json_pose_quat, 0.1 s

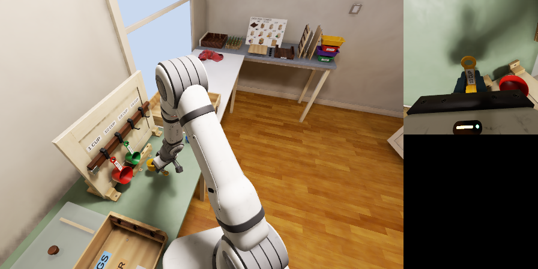R 523 213 88, 16 38 -91, -57 79 23, 19. Base. Camera 2 131 838, 67 -17 -72, -24 -97 0
{"arm": {"position": [0.523, 0.213, 0.088], "rotation": [0.132, -0.284, 0.936, 0.162], "gripper": 0.019}, "base": [0.000, 0.000, 0.000]}

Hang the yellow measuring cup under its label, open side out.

{"arm": {"position": [0.537, 0.213, 0.100], "rotation": [0.095, -0.143, 0.963, 0.206], "gripper": 0.013}}
